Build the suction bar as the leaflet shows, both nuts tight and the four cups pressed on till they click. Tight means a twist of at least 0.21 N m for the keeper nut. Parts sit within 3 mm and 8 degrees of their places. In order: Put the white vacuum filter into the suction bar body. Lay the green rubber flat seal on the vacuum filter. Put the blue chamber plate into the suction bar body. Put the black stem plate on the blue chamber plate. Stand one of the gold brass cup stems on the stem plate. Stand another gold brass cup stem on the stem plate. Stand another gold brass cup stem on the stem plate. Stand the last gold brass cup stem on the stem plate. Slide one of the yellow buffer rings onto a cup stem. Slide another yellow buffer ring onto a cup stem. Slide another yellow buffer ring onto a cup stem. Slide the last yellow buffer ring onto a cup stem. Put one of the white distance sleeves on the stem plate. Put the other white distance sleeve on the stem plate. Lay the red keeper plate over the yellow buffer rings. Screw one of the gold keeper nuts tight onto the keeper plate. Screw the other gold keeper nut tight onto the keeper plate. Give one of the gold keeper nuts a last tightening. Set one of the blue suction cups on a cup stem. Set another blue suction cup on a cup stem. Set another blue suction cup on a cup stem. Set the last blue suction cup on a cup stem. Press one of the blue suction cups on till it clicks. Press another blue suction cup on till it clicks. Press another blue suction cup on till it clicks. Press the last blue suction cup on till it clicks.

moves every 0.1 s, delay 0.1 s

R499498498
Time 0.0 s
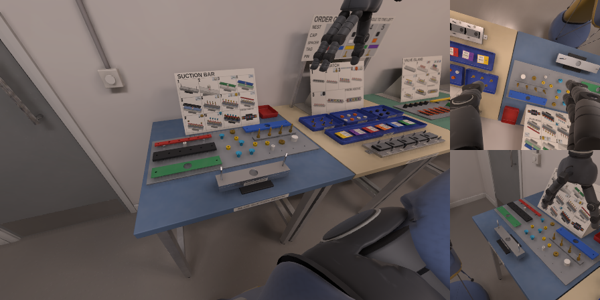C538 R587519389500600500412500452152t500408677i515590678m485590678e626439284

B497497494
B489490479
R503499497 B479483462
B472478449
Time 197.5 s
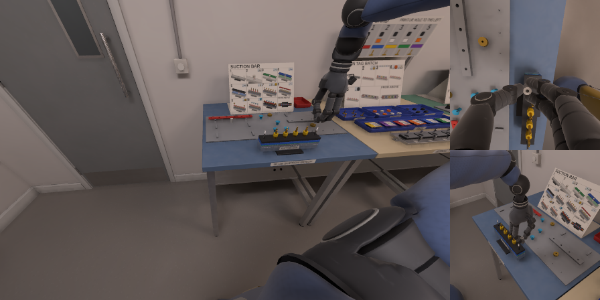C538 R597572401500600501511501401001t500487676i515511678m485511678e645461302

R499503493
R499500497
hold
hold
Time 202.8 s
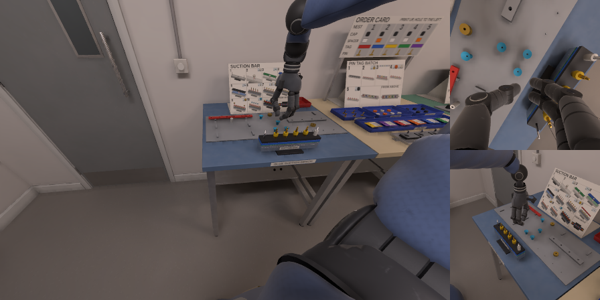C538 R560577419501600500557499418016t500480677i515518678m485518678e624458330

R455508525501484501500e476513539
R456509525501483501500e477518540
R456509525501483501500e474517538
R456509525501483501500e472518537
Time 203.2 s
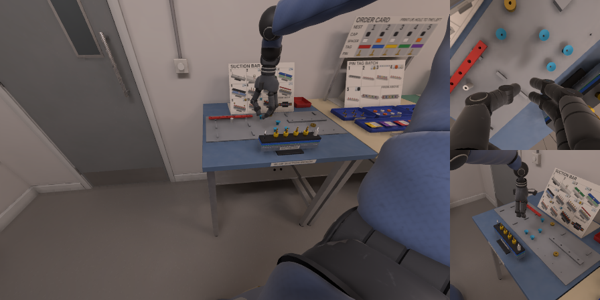C539 R541582430501600500575499434016t500480677i515518678m485518678e611461346

R456508525501484501500e471520536
R456508525501484501500e472523536
R457508525501484501500e468520533
R459508524501485501500e468521531
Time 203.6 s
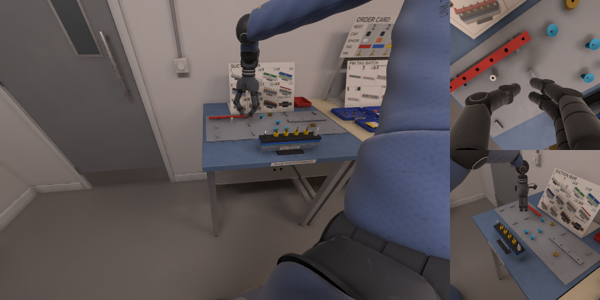C539 R522586441501600500589499455016t500480677i515518678m485518678e597468361

R465508520501487501500e471517525
R472508516501489500500e474511518
R482507509501493500500
R490507504501496501500
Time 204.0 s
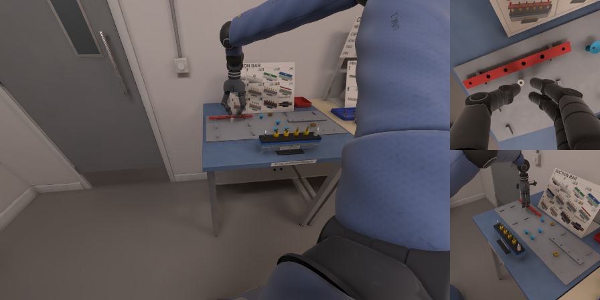C539 R508590450501600500596499472016t500480677i515518678m485518678e583474371

R497504501
R499500500
hold
hold
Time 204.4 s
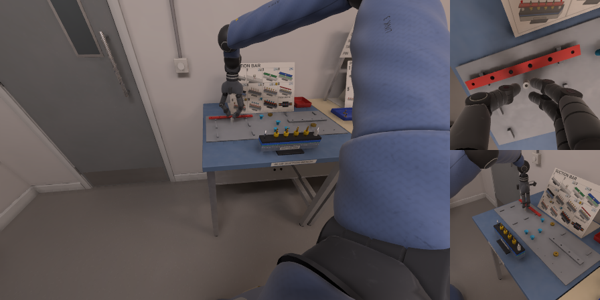C539 R506592451500600500597500474016t500480677i515518678m485518678e581475373

hold
hold
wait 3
R501498499
hold
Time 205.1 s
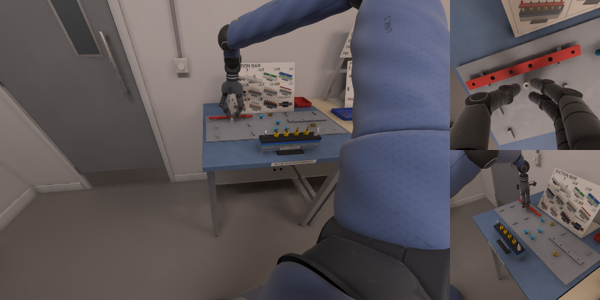C539 R506592451500600500597500474016t500480677i515518678m485518678e581475373

hold
R499498498
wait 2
R500501499
R500504499
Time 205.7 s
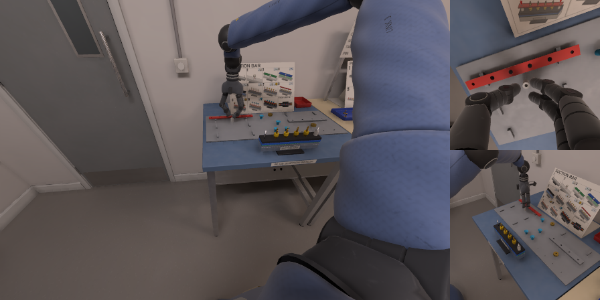C539 R506592451500600500597500474016t500480677i515518678m485518678e581475373

R500509499
R500512499t500504500i500496500m500496500
R500511499t500505500i500495500m500495500
R500508498t500505500i500495500m500495500
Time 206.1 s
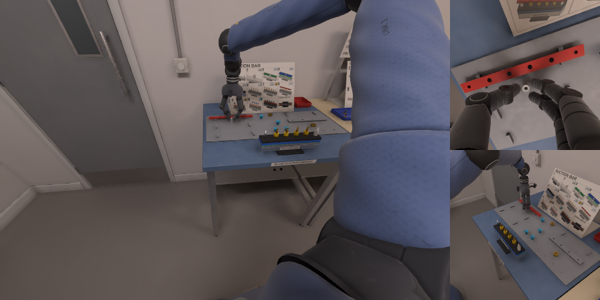C539 R506596451500600500597500474014t500481677i515518678m485518678e581477374

R499503498t500505500i500495500m500495500
Rt500505500i500495500m500495500
Rt500499500i500495500m500499500
R500498499t500502499i500499499m500498499
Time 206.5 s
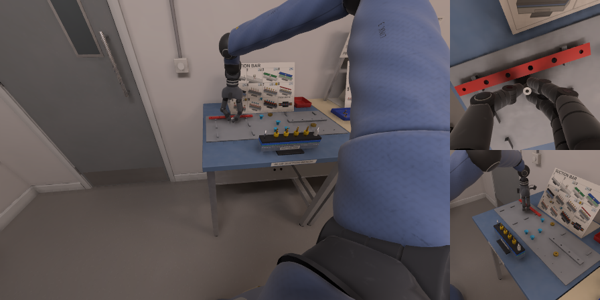C539 R506599451500600500597500474004t500486677i515512679m485513679e581478375

Rt500505498i500498498m500496498
Rt500507497i500498498m500496498
Rt500505498
hold
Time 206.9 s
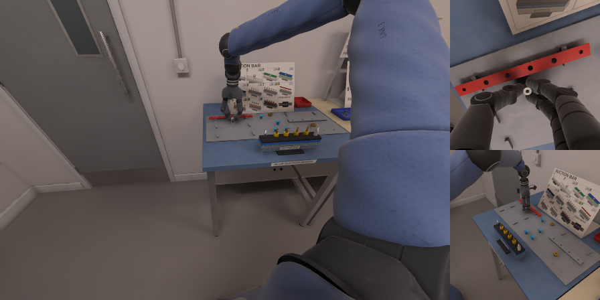C539 R506599451500600500597500474001t500487676i515510677m485512678e582478375

Ri500499500
hold
hold
hold
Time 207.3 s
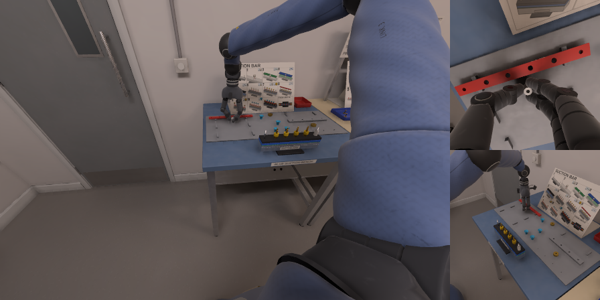C539 R506599451500600500597500474001t500488676i515511678m485512678e582478375

hold
hold
R500494498e500505503
R500488497e503505502
R503482492500503500500e507500498
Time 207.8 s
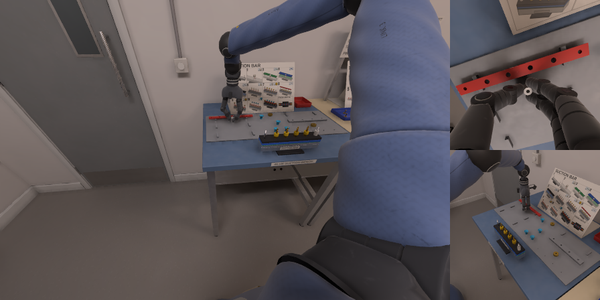C539 R506597451500600500597500474001t500488676i515511678m485512678e582478375

R507479485500507500500e513497494
R512481476500512500500e521498491
R516484469500517500500e528500489
R517486467500518500500m500495498e530501489
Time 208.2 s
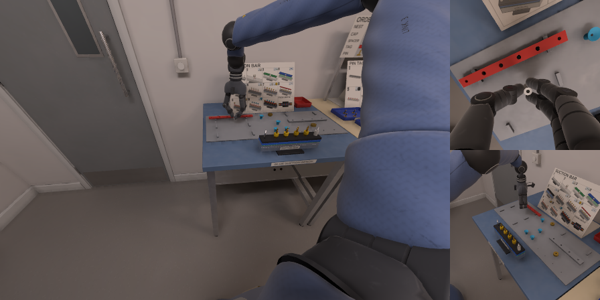C539 R511590443500600501592501461001t500488676i515511678m485512678e589476371

R517486467499518499500t500505498i500498499m500494498e529502488
R517487467499518499500i500497499e525498486
R517487466499519500500e524494482
R517486466499519500500e521487477
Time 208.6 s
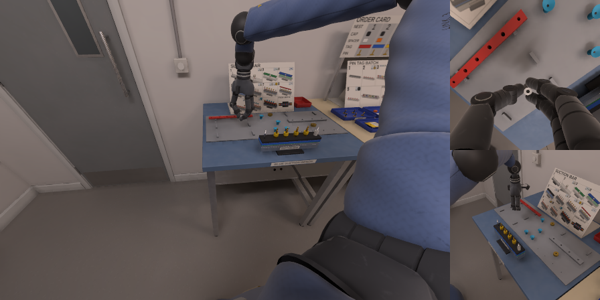C539 R518585430500600501578501437001t500488676i515510677m485512678e603476364

R517486466499518500500e519487477
R516486467499518499500e517484475
R517486467499518499500e519488475
R517486466499518500500e521492476
